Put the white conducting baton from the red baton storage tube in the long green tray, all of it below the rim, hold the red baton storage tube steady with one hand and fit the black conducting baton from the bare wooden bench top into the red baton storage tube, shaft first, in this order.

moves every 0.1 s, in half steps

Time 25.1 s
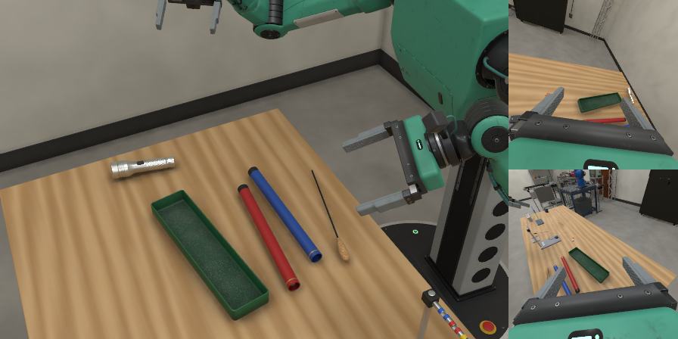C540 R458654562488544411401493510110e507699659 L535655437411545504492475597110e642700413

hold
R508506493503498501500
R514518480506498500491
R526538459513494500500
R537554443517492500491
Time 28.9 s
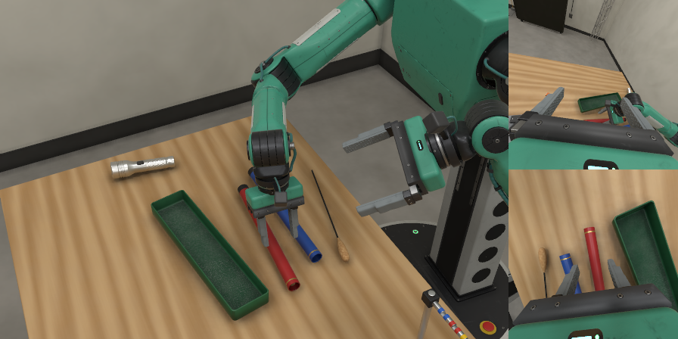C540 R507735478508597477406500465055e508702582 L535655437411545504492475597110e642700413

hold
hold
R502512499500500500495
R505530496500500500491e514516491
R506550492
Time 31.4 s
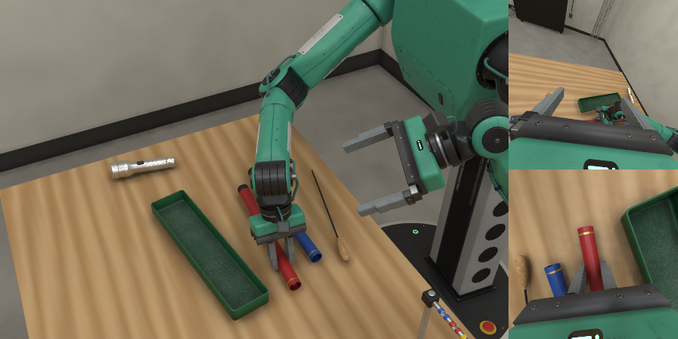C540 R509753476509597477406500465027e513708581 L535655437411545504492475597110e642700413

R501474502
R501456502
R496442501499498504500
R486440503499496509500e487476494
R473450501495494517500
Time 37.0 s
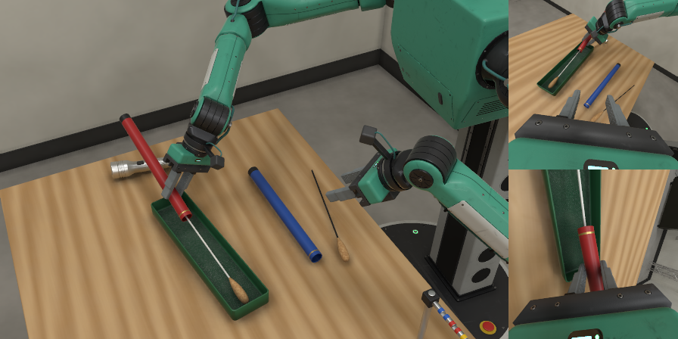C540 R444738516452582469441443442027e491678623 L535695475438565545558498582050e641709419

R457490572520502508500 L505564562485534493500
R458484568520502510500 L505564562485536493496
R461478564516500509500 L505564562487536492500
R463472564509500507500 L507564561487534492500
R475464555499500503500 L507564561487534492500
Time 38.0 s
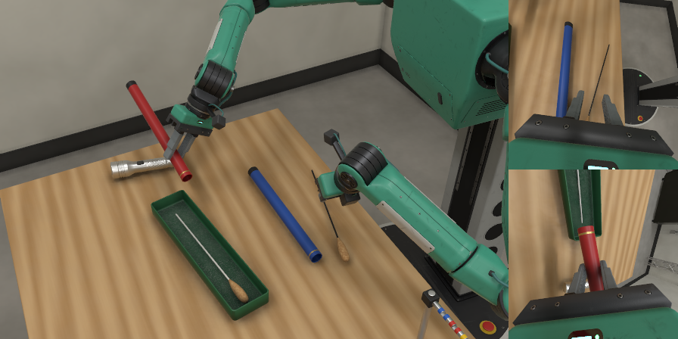C540 R444728538449579466441440447027e493673647 L537730506482584552595502530036e617722429

R610488481463502492500e520528546 L504544541490524495500
R612486480463502490500 L503528527494516496500
R610486481464502489500 L504512511
R602488482467502490500
R578490486475500494500
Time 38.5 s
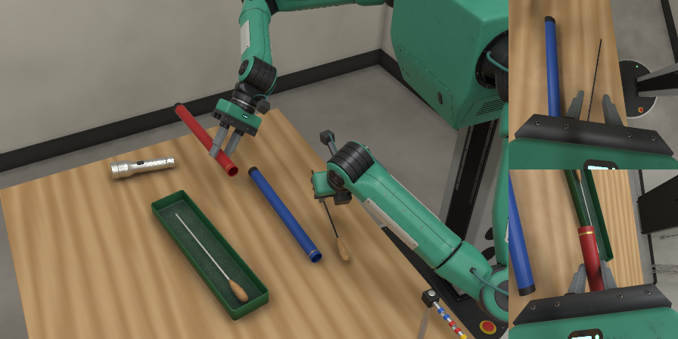C540 R475724533455568441434431471027e499682658 L538737512491586549598500517036e611725433

R550492491484500497500
R524496496491500499500
R510498499496500499500
hold
R503498501
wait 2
L501500502
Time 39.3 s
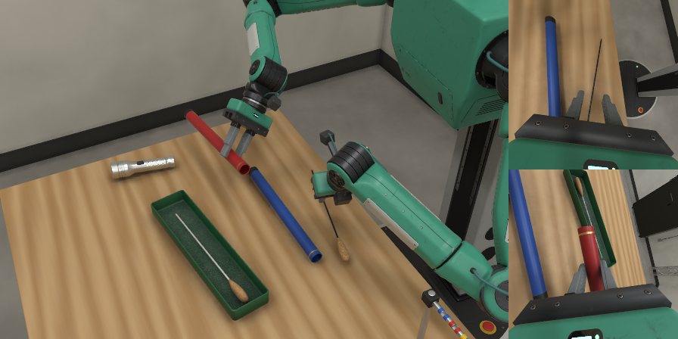C540 R479724532456565438433430475027e501686659 L538737512491586550598500518036e611725433

hold
R502498499
R503498497
hold
hold
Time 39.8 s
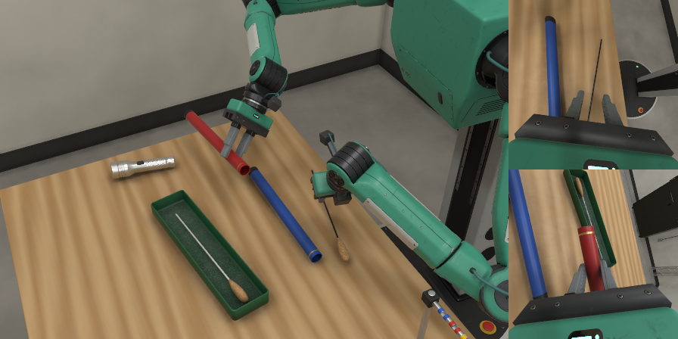C540 R479724532456565438433430475027e501686659 L538737512491586550598500518036e611725433

hold
L503512508498500501497
L503528514
L501548521500502500497
L502558523
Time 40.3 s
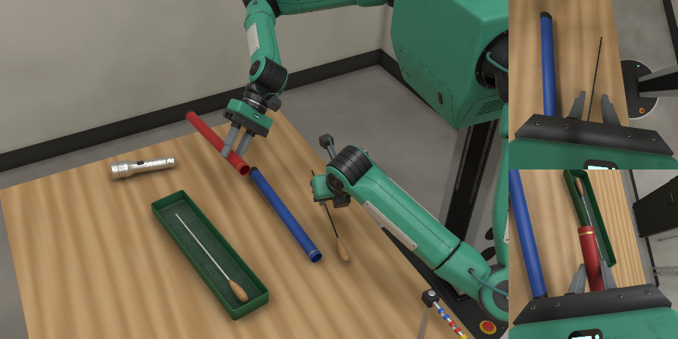C540 R479724532456565438433430475027e501686659 L538743515491587549599500517030e612727435

L500554519
L501540510
L502528506
L501520504
hold
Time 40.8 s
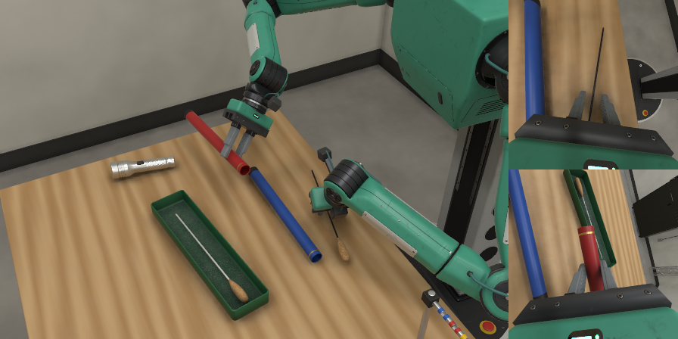C540 R479724532456565438433430475027e501686659 L537753517492587549599500517030e615730437

hold
L502500499500500500470
hold
hold
hold
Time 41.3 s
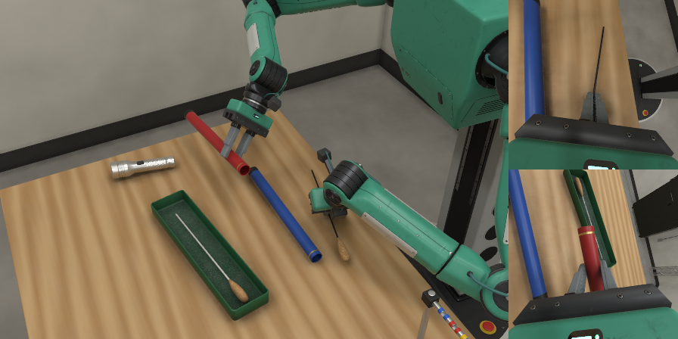C540 R479724532456565438433430475027e501686659 L537753517492587549599500517003e615730437

R503498501
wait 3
L503496501
L501490502
L500472500
L500448500e478494499
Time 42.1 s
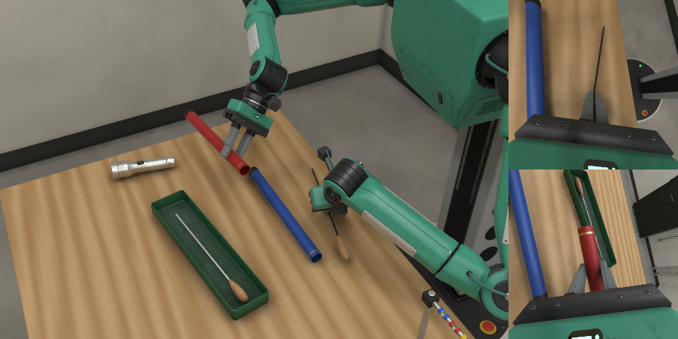C540 R479724532456565438433430475027e501686659 L537752517492587549599500517003e614729437

L493432487497498503500e474488492
L484426472494494508500
L472430450492490513500
L460438434487486517500
L454446423486484520500
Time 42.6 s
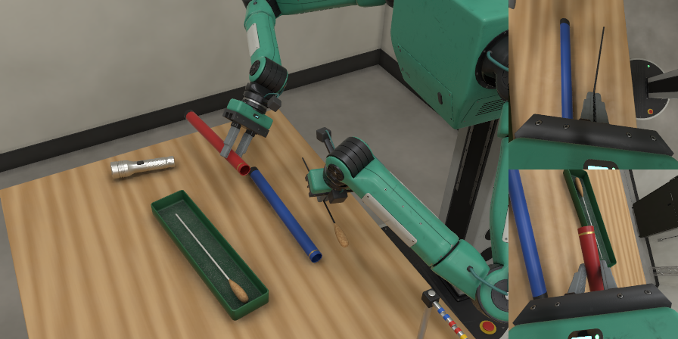C540 R479724532456565438433430475027e501686659 L533735510483588545597508522003e609723432

L454450423486484520500
L456450422486484520500
L455448420486484520500
L455448420486484520500e502474480
L454448423486484522500
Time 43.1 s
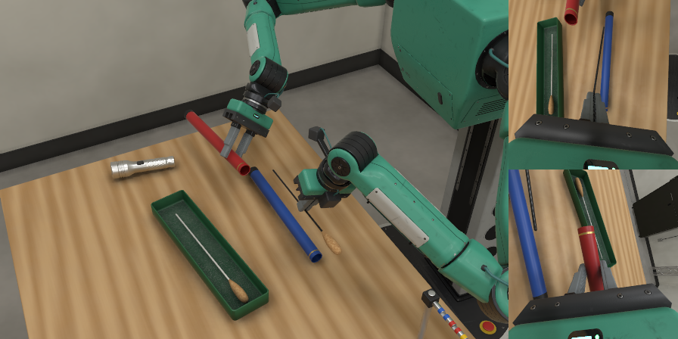C540 R479724532456565438433430475027e501686659 L519720487460587527589530534003e609714424

L462456435488486519500
L475470454491490512500
L486482473494494506500
L494490489
hold
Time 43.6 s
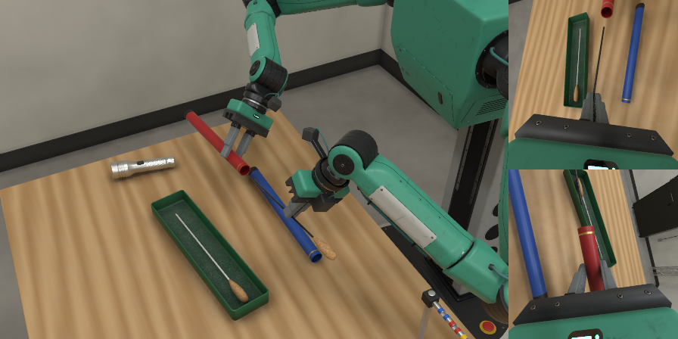C540 R479724532456565438433430475027e501686659 L512713476449584518582542538003e609710421

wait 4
L503498503
hold
hold
L503498501
hold
hold
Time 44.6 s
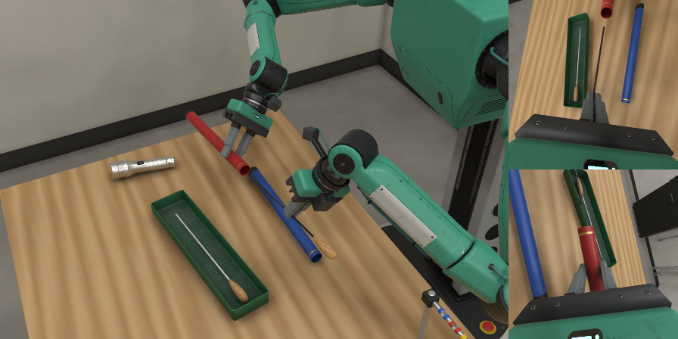C540 R479724532456565438433430475027e501686659 L512713476449584518583541538003e609710421

L498498507
L495498515
L490500525498498501500
L484502533
L480504541
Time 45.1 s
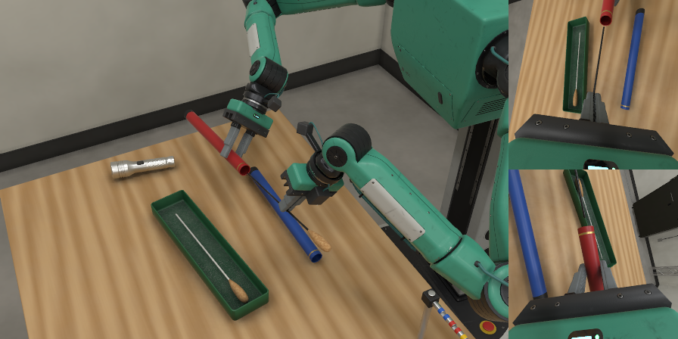C540 R479724532456565438433430475027e501686659 L509714481449584517582542539003e604712424

L478506546
L471508557
L463508570
L457512578503500501500e434526555
L458516580506500504500e445530560
